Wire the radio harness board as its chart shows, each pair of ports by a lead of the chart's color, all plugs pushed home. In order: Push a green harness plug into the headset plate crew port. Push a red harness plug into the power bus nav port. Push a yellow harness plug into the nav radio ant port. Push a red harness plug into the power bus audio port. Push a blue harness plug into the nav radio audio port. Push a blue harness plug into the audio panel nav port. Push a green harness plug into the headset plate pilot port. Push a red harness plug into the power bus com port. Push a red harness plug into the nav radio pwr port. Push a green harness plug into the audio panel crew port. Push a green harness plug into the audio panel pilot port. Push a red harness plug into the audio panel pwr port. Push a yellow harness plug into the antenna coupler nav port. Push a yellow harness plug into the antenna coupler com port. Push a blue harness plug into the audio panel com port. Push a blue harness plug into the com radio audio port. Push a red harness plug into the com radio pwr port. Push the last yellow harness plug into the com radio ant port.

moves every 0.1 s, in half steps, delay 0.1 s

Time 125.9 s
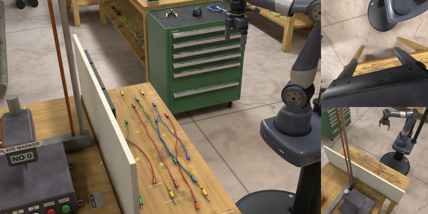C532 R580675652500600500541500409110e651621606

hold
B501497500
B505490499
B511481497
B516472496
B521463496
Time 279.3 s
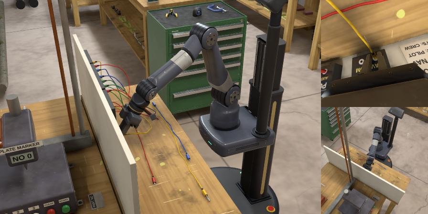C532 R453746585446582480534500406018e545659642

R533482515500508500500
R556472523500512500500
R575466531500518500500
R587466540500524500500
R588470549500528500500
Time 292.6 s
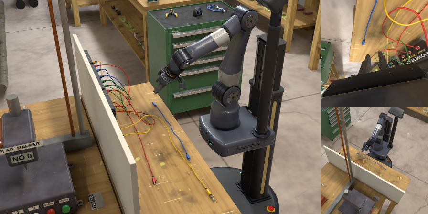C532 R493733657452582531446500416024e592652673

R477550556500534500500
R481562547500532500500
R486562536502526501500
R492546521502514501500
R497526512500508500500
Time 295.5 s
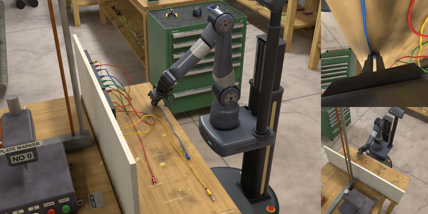C532 R488759672466582546420500440011e565651662

R476422473500476500500
R471418455500470500500
R472420443500464500500
R480426437500462500500
R490424431500462500500
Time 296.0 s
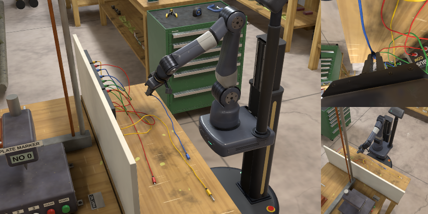C532 R482738661455582535439500421011e578651666

R496424431500464500500
R498426431498462499500
R495430434498462499500
R489434433500462500500
R480444437500464500500
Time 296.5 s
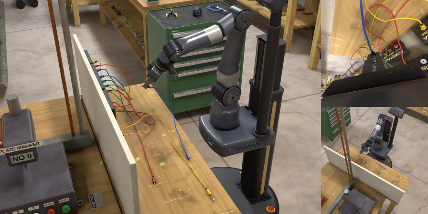C532 R480718642445582517471500404011e585651670

R467454439498462501500
R451470445498462501500
R437486450500462500500
R426498451500462500500
R424508452499464502500
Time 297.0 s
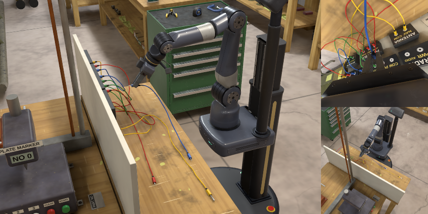C532 R467709626443582496507500400011e578651666

R427514457499466502500
R434518461498470501500
R448516471498478499500
R467512483500486500500
R486506492
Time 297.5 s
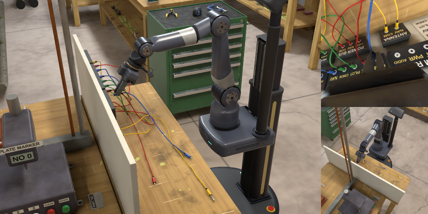C532 R450713615446582481533500406011e560652659

hold
hold
hold
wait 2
R492498500499500502500
R484498498
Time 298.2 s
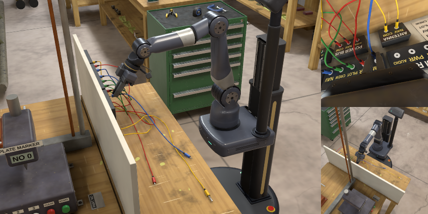C532 R449713615446582480534500406011e558653658

R482500497
R485498496
R485498496
R481498495
R479498494
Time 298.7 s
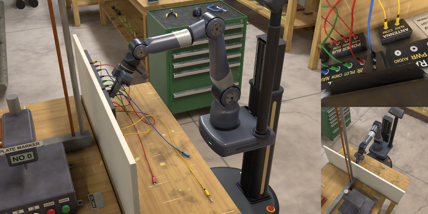C532 R445713613446582480535500406011e554654657

R483498495
R485498496
hold
hold
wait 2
R498498501
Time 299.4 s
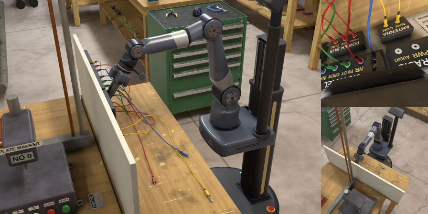C532 R442713612447582480534500406011e551655655

R503498503
hold
R503498503
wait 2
R503498503500500500515
R503498503500500500507
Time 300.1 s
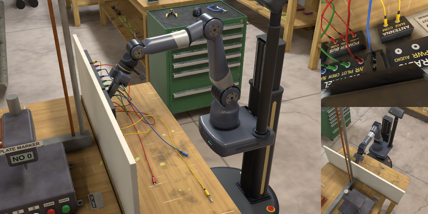C532 R442713612446581480534500406011e552654656

hold
hold
R511496505500498500500
R526488511500496500500
R547476519500490500500
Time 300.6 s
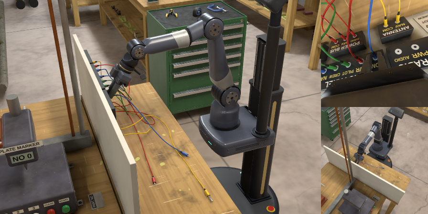C532 R444713613446582480535500406018e553654656

R568468525501482498500
R586468527501474498500
R593474525500468500500
R588490513500464500500
R578510496501462498500
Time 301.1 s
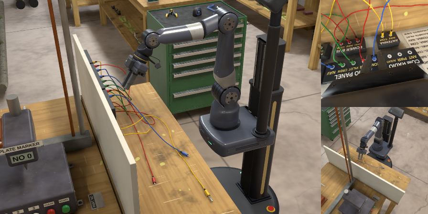C532 R463706619451582470552500415018e572651664

R568528477501460498500
R560544462500462500500
R553550456498462499500
R550550453498462499500
R547546455500462500500
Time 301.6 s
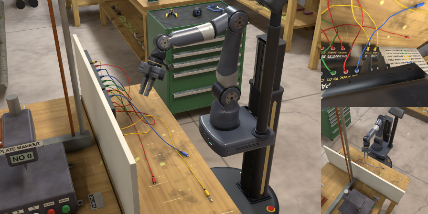C532 R481714612464582454579500439018e580651667

R544540458500462500500
R544534460501462498500
R541530461501462498500
R539526463498462499500
R534522466498462499500
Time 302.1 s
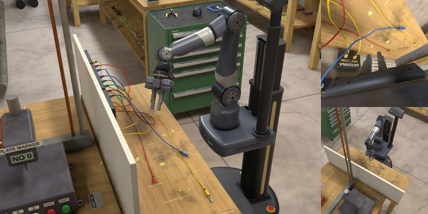C532 R493725600483582445596500471018e576651666

R536520468500462500500
R536518468500462500500
R535516470500462500500
R533518470500464500500
R533518470498464499500
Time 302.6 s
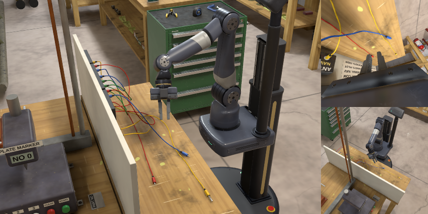C532 R503731590504582443600500508018e570651662

R535518470500462500500
R535518470500462500500
R534518472500462500500
R534520472501462498500
R535528470501462498500
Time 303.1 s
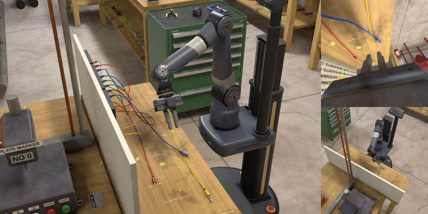C532 R512736582524582448591500542018e562652656

R534538472498466499500
R532548473498468499500
R527548476500474500500
R519536484500482500500
R512522493500490500500
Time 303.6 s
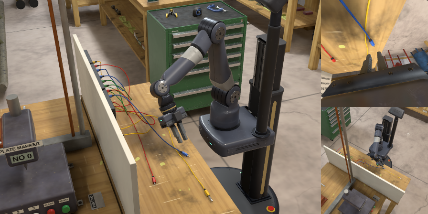C532 R521747574539582458573500568018e553656646

hold
hold
R499498502
hold
hold
R511508489498504499490
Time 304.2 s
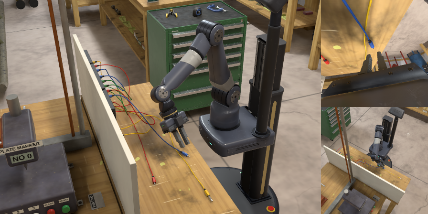C532 R523750572541582460570500572018e552657644

R523520477498508499500
R526534472500508500500
R523540475499508502500
R514536485
R505524497
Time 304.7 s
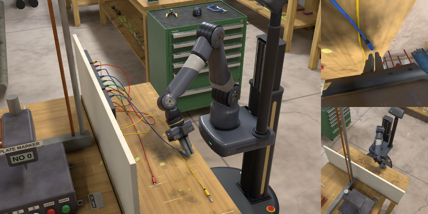C532 R528758566538582457574500567006e552658640

R501512502
R499502502500500500516
hold
hold
hold
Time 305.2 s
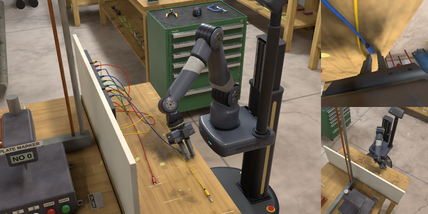C532 R528761566538582457574500567018e551658639

R499498504
R493498511
R483500518
R477500523
R477500525500500500497
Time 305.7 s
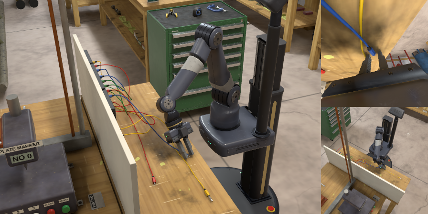C532 R526761568538582457574500567022e550658639

R482500520
R488502513
R494504507
hold
R497504505500500500496
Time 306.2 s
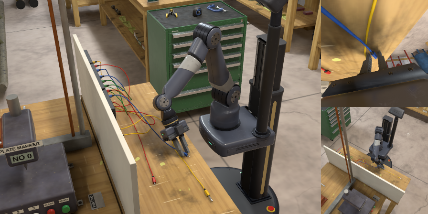C532 R523761571538582457574500567019e548659640

hold
R499504504502502501484
hold
hold
hold
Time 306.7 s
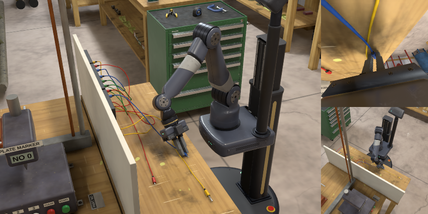C532 R522761572538582457575500567011e548659641

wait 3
R499486504502504501500
R499466504502510501500
R494446507500518500500
R488440513498526499500
R480446520498532499500
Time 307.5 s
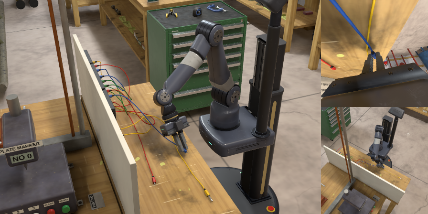C532 R521755572534582454580500560011e552656645

R473458524500534500500
R470462525500536500500
R470462525500536500500
R470462527500536500500
R470464527500536500500
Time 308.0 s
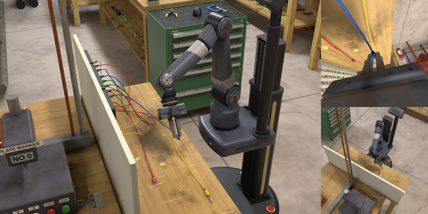C532 R515743578520582446594500535011e562652655

R472464528500536500500
R470464527500536500500
R468462527500536500500
R468462527500534500500
R468462527500534500500
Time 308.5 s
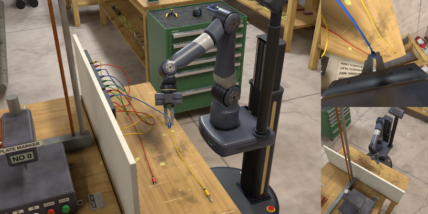C532 R506732585498582442600500497011e572651663

R466462526500536500500
R466462528502536501500
R466464528502536501500
R464462527500536500500
R464462527500536500500
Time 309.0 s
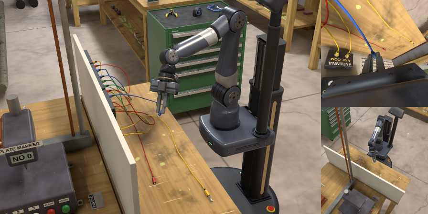C532 R497722593479582446593500464011e578651667

R464462527500536500500
R464462527500536500500
R458466524500536500500
R455472521500536500500
R446480515500536500500
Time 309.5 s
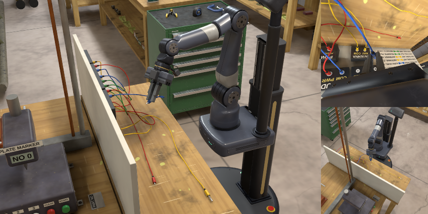C532 R486712600463582456576500435011e580651668

R438490508499536502500
R428500499499536502500
R419508493500536500500
R420514489500532500500
R427518487500528500500
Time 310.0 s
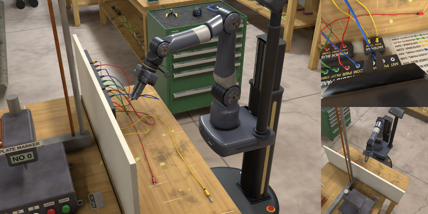C532 R468710601450582471549499413011e569651661

R447514490499520502500
R467510493499512502500
R484502498
hold
hold
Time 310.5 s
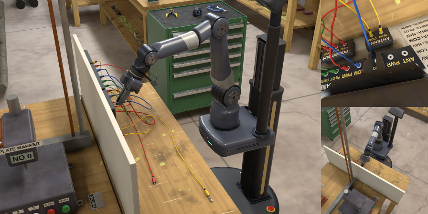C532 R455713598446582480535499406011e558653654

hold
hold
R492498500
R483498495
R481500495502502501500
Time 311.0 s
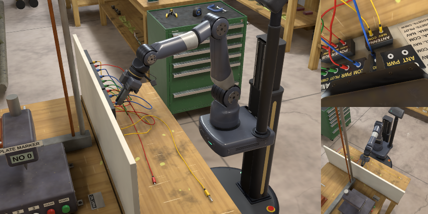C532 R454713598446581479535499406011e558653654

R485500496
R485498496
R481498495
R478498496
R482498497
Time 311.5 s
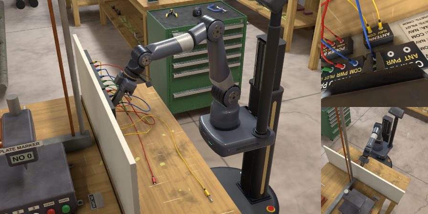C532 R449713596446582481534500406011e553655651

R484498498
hold
hold
R498498501
R503498503
R505498505
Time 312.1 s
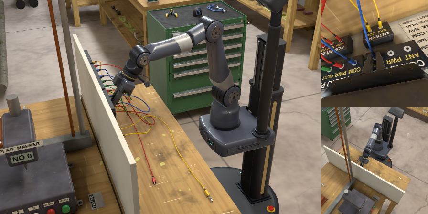C532 R448713596446582481534500406011e552655651

hold
hold
R503496505500500500514
R503496505500500500507
R503498503
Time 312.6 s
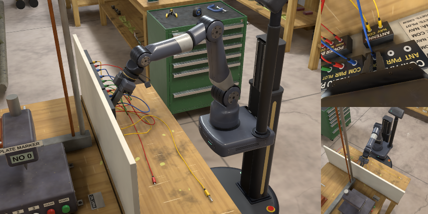C532 R448713596445581480534500406016e553655651

hold
R511494505501498498500
R526486511501494498500
R544484506500488500500
R560492493500478500500
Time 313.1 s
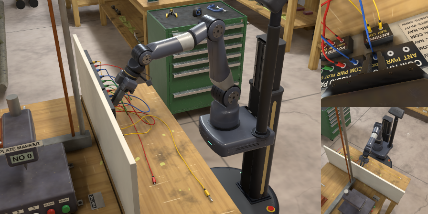C532 R451712597446582479536500407018e555654653

R560506471500468500500
R547526448500464500500
R537540433500462500500
R531544430501462498500
R533544430499462498500
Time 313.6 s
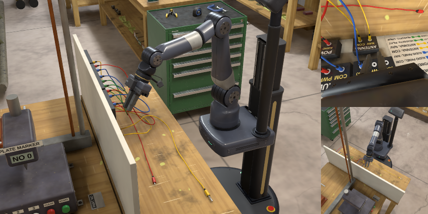C532 R465716586454582465561501421018e560653654

R533542430498462499500
R535542431500462500500
R535544431500462500500
R535544431498462499500
R537542431498462499500
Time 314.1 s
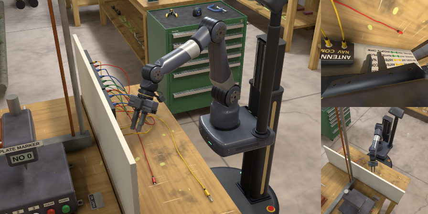C532 R474728567470582452585501448018e554655647

R537542433498462499500
R534542435498462499500
R535542433500460500500
R537542433500462500500
R536542437498464499500
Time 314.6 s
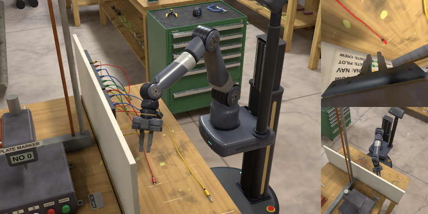C532 R483741548489582444598500482018e546661636

R530536444498466499500
R525528455500472500500
R519518470500482500500
R510508486498490499500
R505502495
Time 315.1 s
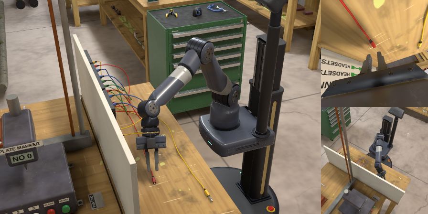C532 R491750534505582444600500509018e540669625

hold
hold
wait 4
R499496504
hold
R501498504
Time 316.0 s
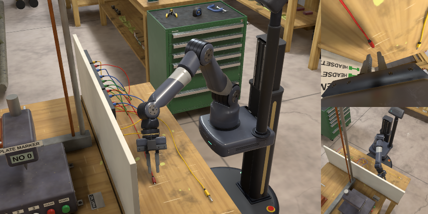C532 R491751532507582443599500511018e539669624

hold
hold
R499508504500494500500
R498520506499488502500
R498534506499488502500
R500542506500488500500
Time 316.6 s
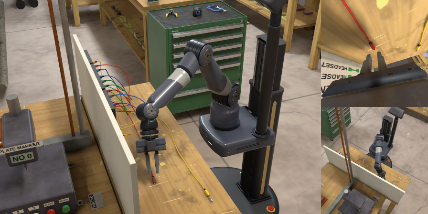C532 R491753533509582444599500516018e538670624

R498536506
R499524504
R501510502
hold
hold
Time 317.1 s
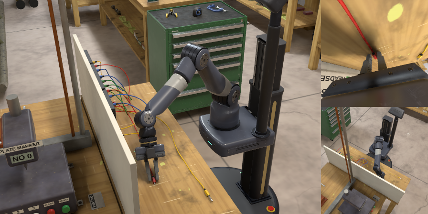C532 R491761533512582444598500521018e535673621

R501502502500500500496
hold
hold
R503502503501500498485
hold
hold
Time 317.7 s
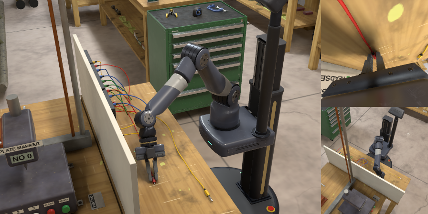C532 R491761533512582444598501521012e535673621

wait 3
R503482503502502501500
R500462506500508500500
R492436523500516500500
R484424543500524500500
R478424565500530500500
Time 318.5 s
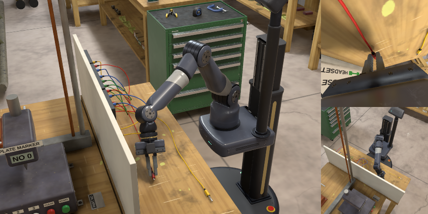C532 R490756534509582443599500517011e538670625

R470430579500532500500
R468436580500534500500
R468440578500536500500
R471446571500538500500
R473450563500538500500
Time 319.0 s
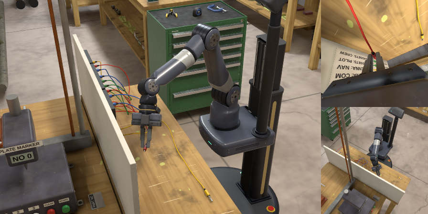C532 R482735555490582443599500484011e548659641

R475456555502538501500
R476462550502538501500
R478466544500538500500
R478468544500538500500
R480468544500538500500
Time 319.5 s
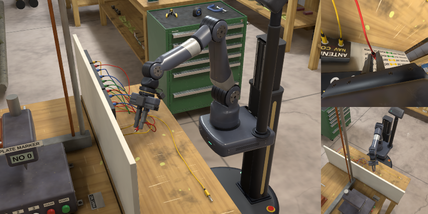C532 R476725568473582450588500453011e556654650

R480468542500536500500
R480468542500536500500
R478468542500538500500
R478468542500538500500
R475472539502538501500
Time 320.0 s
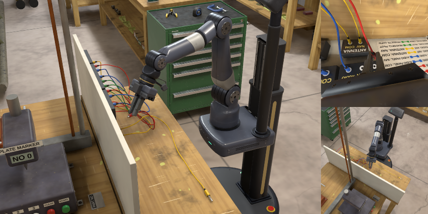C532 R469715581455582463563500422011e561653654

R466486526501534502500
R459500514499530502500
R463508507500522500500
R474508503500514500500
R487504501500508500500
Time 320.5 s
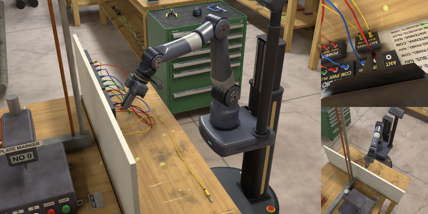C532 R460712587446582478538500407011e558654651

hold
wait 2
R501498502
hold
hold
R492500498
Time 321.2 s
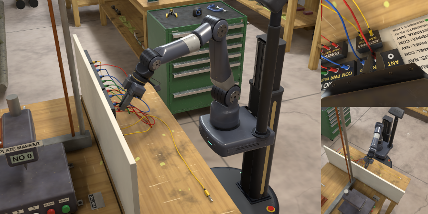C532 R459713587446582480534500406011e557654650

R485500496
R483502495
R486500496
R486498496
R485498496
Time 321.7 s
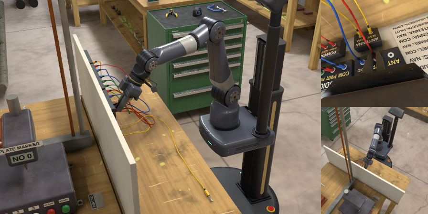C532 R455713585446582480534500406011e554655648

R483498495499502502500
R481498495
R483498495
hold
hold
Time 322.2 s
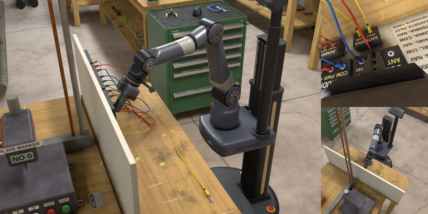C532 R453713585447582481533500406011e551656647

R496498501
R503498503
R505498503
hold
hold
R503498503500500500514
